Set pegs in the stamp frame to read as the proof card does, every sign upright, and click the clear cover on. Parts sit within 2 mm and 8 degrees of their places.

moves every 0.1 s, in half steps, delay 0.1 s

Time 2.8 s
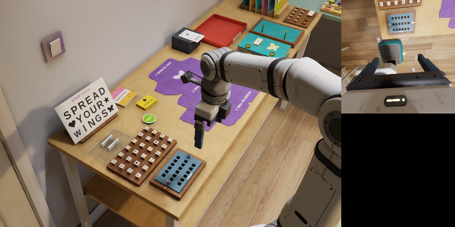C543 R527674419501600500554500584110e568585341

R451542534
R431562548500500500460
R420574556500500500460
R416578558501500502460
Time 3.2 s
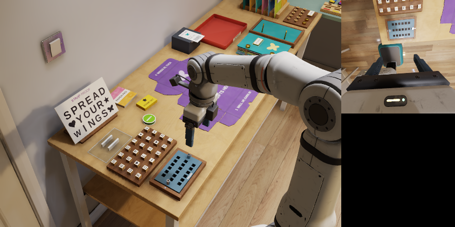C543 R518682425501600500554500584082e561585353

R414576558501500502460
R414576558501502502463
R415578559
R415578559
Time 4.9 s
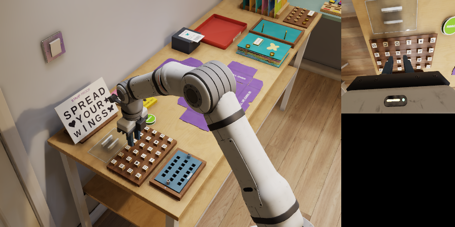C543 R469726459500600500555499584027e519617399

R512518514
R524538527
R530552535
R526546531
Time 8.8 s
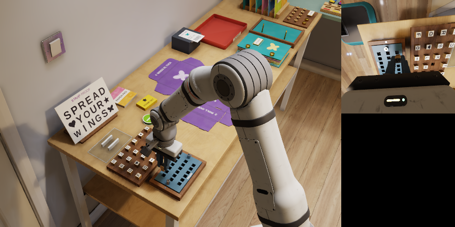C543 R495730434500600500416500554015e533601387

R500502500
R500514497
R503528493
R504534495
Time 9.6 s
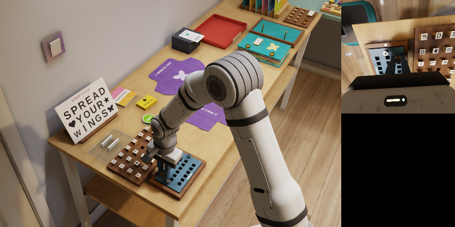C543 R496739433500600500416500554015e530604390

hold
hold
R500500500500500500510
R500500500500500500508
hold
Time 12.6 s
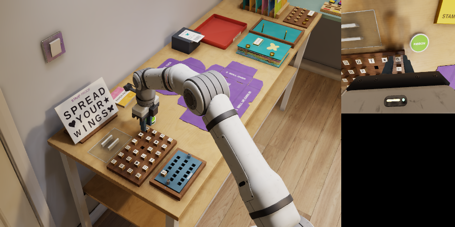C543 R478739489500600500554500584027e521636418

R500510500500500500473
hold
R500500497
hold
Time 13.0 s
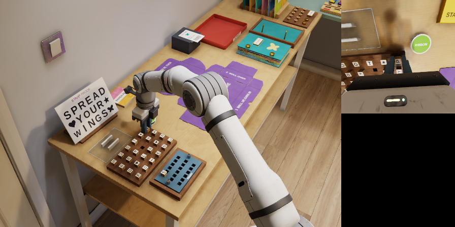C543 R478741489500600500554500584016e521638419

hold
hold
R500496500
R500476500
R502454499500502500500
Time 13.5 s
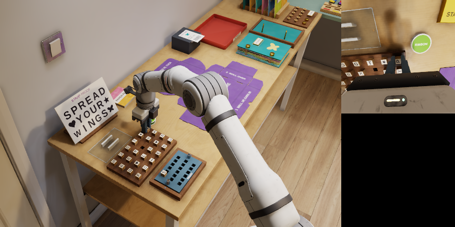C543 R478741488500600500554500584015e521638419

R505442487500512500500
R513444469500526500500
R525458438500552500500
R536472412500576500500
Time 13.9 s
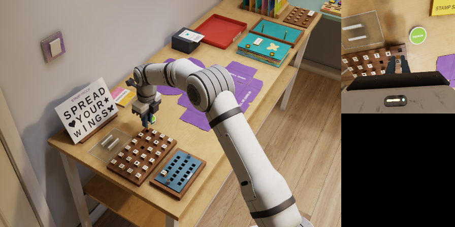C543 R480730484500600500565500576015e523630415

R542486395499590498500
R542496393497596500500
R545500393497598500500
R545500393498596501500
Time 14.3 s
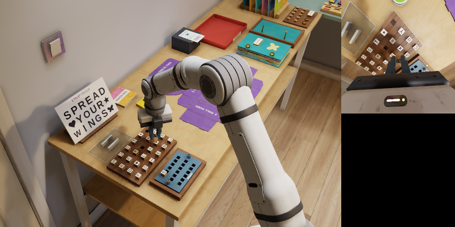C543 R488727466500600500596500529015e528614402

R543498394500594500500
R540502399499588498500
R531510425497566500500
R520518455498542501500
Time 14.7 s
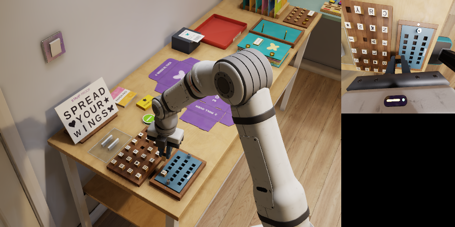C543 R497727444500600501593500463015e534603390

R508514480498520501500
hold
hold
hold
hold
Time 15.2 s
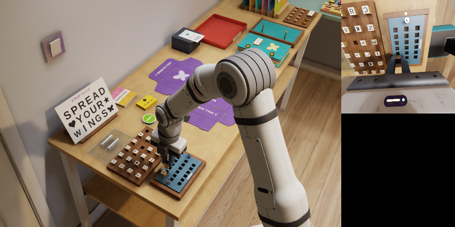C543 R499730437500600500584500446015e534601388

R501516502
R500532503
R500536503
R498530501502502499500
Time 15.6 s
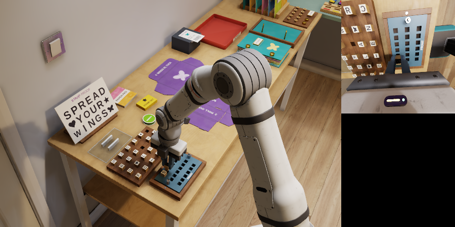C543 R499734438500600500584500446015e533603390

R500524500
R500520500500500500500
R500512500
hold
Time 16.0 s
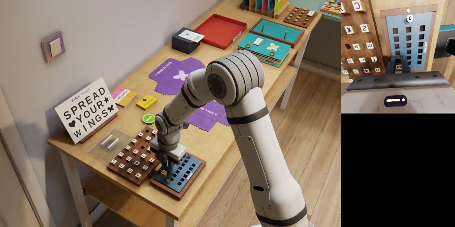C543 R499739438500600500584500446015e531605393

hold
R500502500500500500510
R500502500500500500508
hold
hold
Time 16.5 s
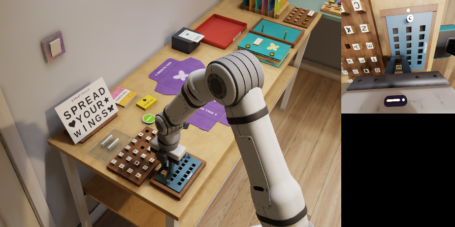C543 R499739438500600500584500446021e531606393

hold
hold
R500488500
R500468500
R493458500500500500504
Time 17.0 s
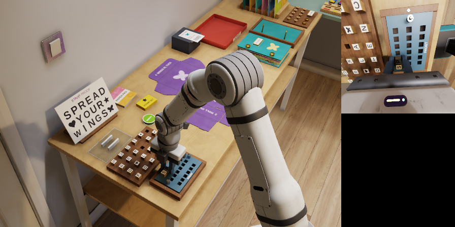C543 R499739438500600500584500446023e531605393

R481466501
R455482505
R425494508
R404500509
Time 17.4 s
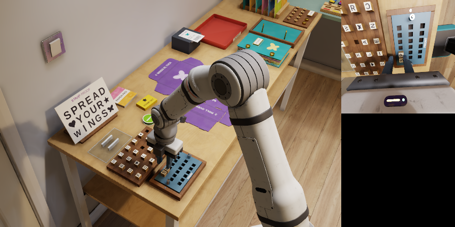C543 R494732438500600500584500446027e531603390

R395500510
R395504510
R396512509
R412522507
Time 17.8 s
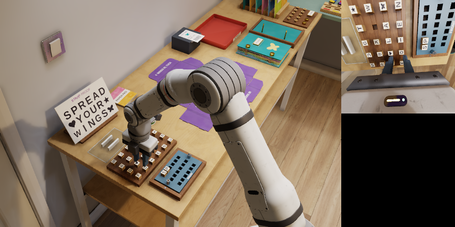C543 R473732440500600500584500446027e520610391

R439528506
R469524505
R490512502
hold
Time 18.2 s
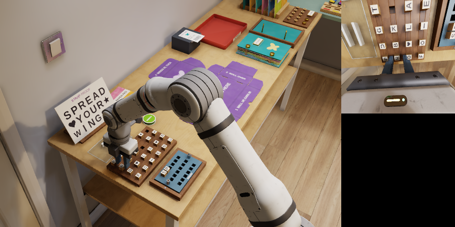C543 R460737442501600500584499446027e511618394

hold
hold
hold
R500512500
R500524503
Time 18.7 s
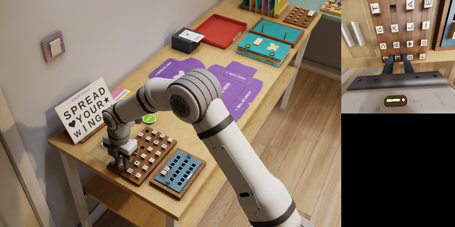C543 R459737442500600500584500446027e511618394

R500522503
R501512502
hold
R500500500
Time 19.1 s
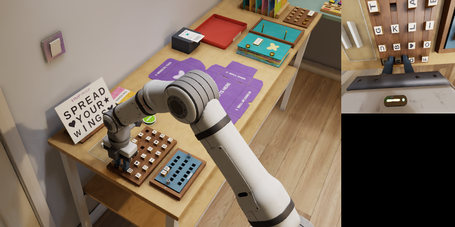C543 R459741442500600500584500446027e510621395

R500500500500500500473
hold
hold
R500498500
hold
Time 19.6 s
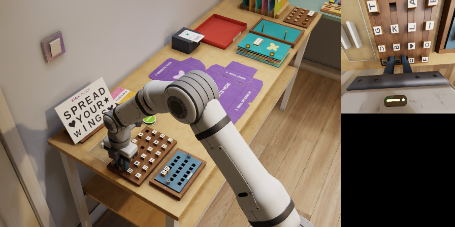C543 R459742442500600500584500446016e510621395

hold
R500496500
R500476500
R502454499
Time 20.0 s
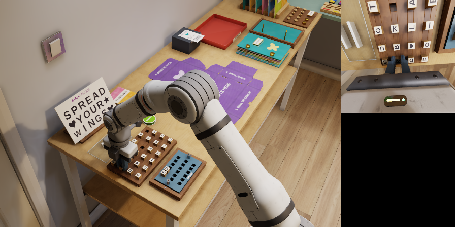C543 R459741442500600500584500446015e510620395

R514442500
R533444499
R566460500
R592476499
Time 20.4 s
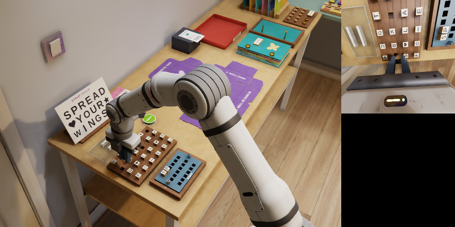C543 R464730442500600500584500446015e515614392

R609490499
R614496499
R614500499
R604502498
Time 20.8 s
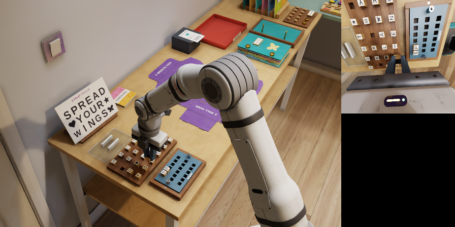C543 R484728442499600500584500446015e527605390

R578510500
R549518500
R522514500
hold
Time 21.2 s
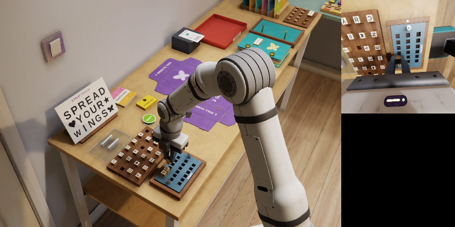C543 R501730442500600500584500446015e535602390

R502500499
hold
R500502500
R500514500
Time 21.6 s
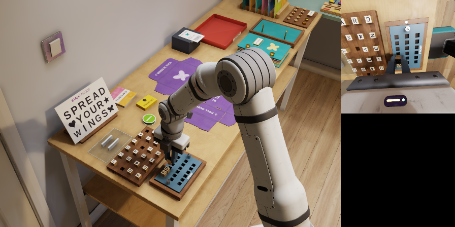C543 R501731442500600500584500446015e535602391

R500526500
R500532500
R500530500
R500524500
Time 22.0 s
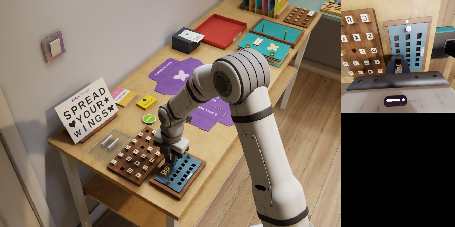C543 R501736442500600500584500446015e534604393

R500520500
R500512500
hold
hold
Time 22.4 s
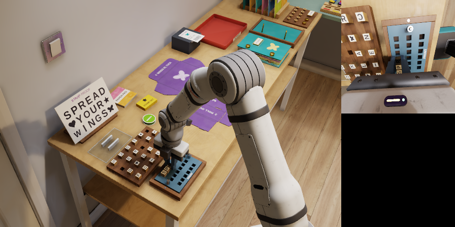C543 R501739442500600500584500446015e532606395

hold
R500500500500500500510
R500500500500500500508
hold
hold
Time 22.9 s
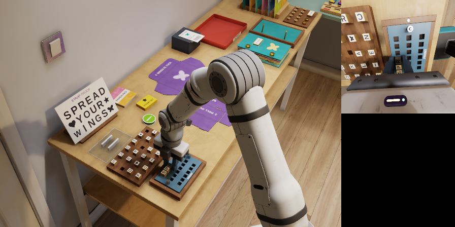C543 R501739442500600500584500446025e532607395

R500488500
R500468500
R495458506500500500504
R487464516
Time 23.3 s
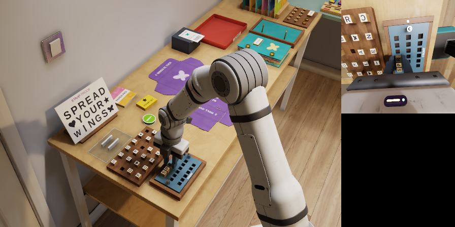C543 R501735442500600500584500446023e533605394

R473486538
R455506565
R451520570
R464528554
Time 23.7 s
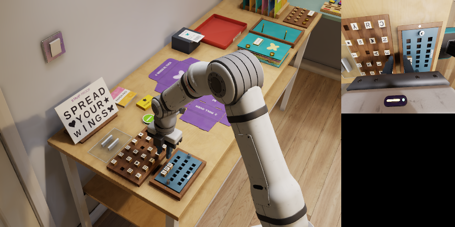C543 R494733452500600500584500446027e531607396

R481524528
R492514510
hold
hold
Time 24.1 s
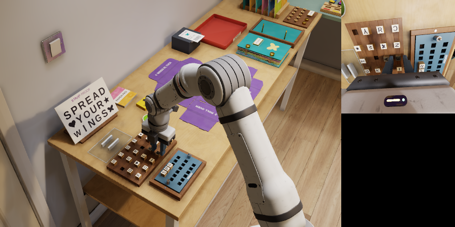C543 R491738457500600499584499446027e527614402

hold
hold
R501512502
R501524502
R501522502
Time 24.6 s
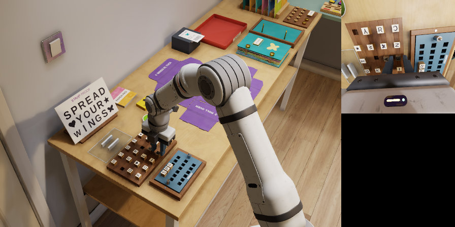C543 R491738457500600500584500446027e527614402

R500510500
R502502499
hold
R500500500500500500473
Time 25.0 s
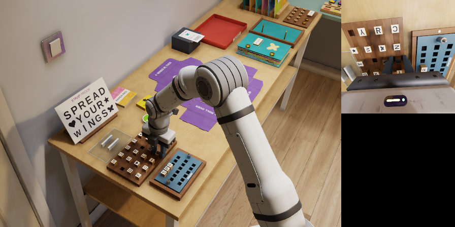C543 R491741457500600500584500446027e526616404

hold
hold
hold
hold
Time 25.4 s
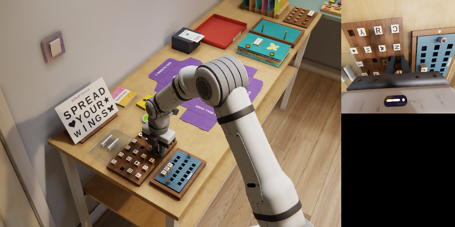C543 R491741457500600500584500446015e526616404

hold
R500488500
R500464500
R505446494
R517442486
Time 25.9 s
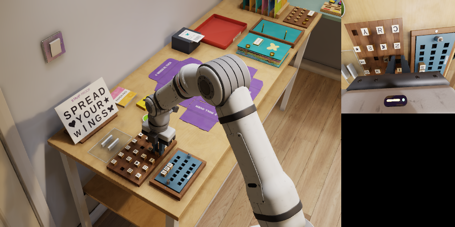C543 R491737457500600500584500446015e527614402

R535452470
R557468453
R561488448
R546508461
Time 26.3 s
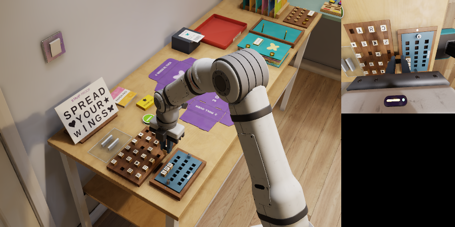C543 R498729451500600500584500446015e534606395

R524516478
hold
hold
R500500500
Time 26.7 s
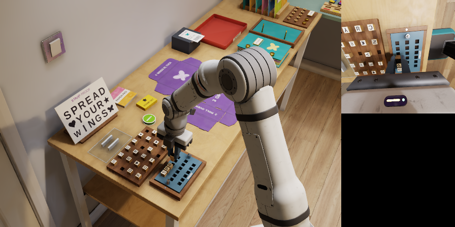C543 R504730446500600500584500446015e536603392

hold
R500508500
R500522500
R500532500
R500532500
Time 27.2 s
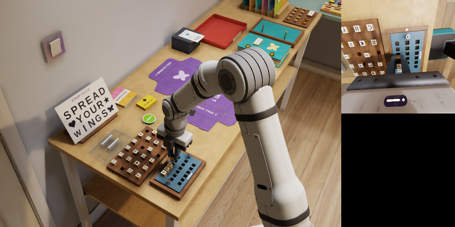C543 R504732446500600500584500446015e536604394

R500526500
R500522500
R500516500
hold
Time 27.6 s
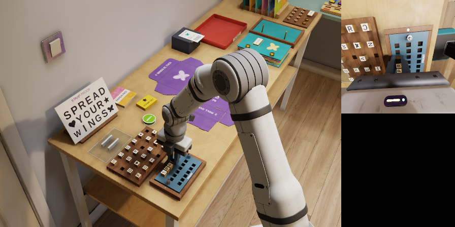C543 R504738446500600500584500446015e534607397

R500502500
hold
hold
R500502500500500500510
R500502500500500500508
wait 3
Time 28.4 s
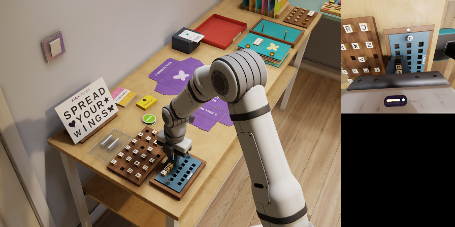C543 R504739446500600500584500446015e533607397

hold
hold
hold
R500488500
R500466500
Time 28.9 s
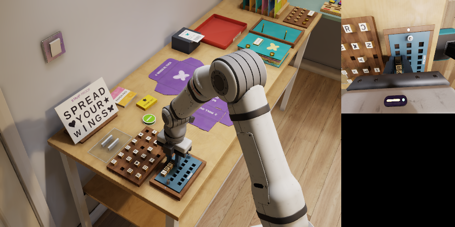C543 R504740446500600500584500446023e533607397

R496458505500500500504
R486466512
R467482526500500500500
R444492542
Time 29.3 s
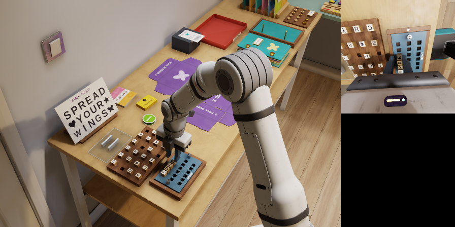C543 R503733447500600500584500446023e535605394

R430504554
R425514560
R435522550
R455528534
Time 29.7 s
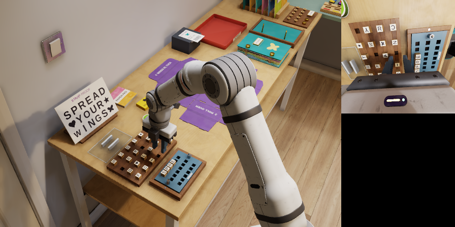C543 R492732456500600500584500446027e528612400

R478524518
R493512507
R498502501
hold
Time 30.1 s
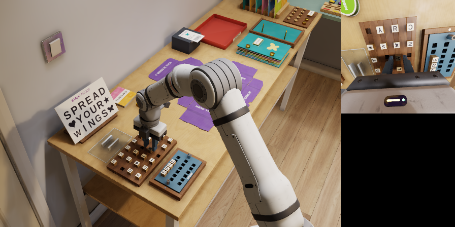C543 R483737462500600500584499446027e523618404

hold
R500514500
R500524500
R500522500
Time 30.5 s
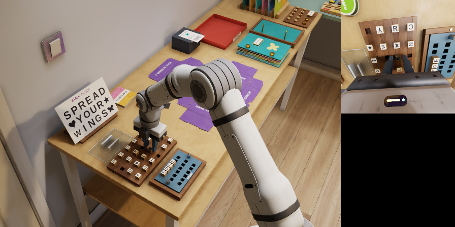C543 R483739462500600500584500446027e523619405

R500512500
R502504499
hold
hold
